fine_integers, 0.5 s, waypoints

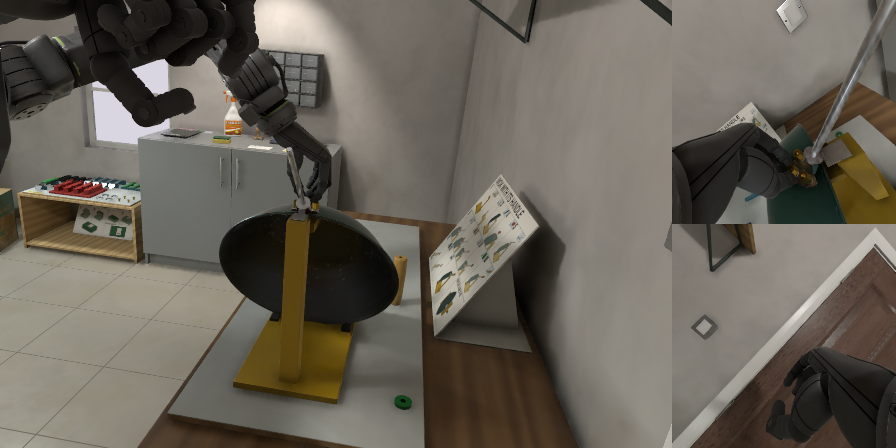R 602 -278 510, 64 0 -77, 77 0 64, 11, tips 14 23 91, 14 56 92, 5 36 62, -8 34 55, -17 33 50. L 563 215 313, 0 0 -100, -98 -21 0, 1, tips 11 -34 104, 18 -50 106, 3 -44 104, -11 -42 102, -24 -43 92. Base. Camera 701 -532 538, -11 94 -33, 99 15 8
60177,-27826,50964,18194,18179,6537,1071,1427,2286,9086,1440,5611,9198,504,3624,6218,-795,3358,5531,-1737,3321,5043,56282,21485,31333,24455,-19685,-67,97,1098,-3363,10360,1782,-5040,10622,340,-4399,10410,-1079,-4183,10239,-2368,-4309,9151,0,0,0

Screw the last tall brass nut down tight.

60210,-27832,50944,18200,18173,6539,1079,1421,2306,9084,1501,5526,9196,503,3626,6229,-798,3362,5485,-1772,3321,4984,56450,21505,31398,18444,-25442,45,0,1362,-3873,10246,1705,-4316,10415,340,-4428,10466,-1080,-4245,10240,-2360,-4301,9151,-4,-3,0
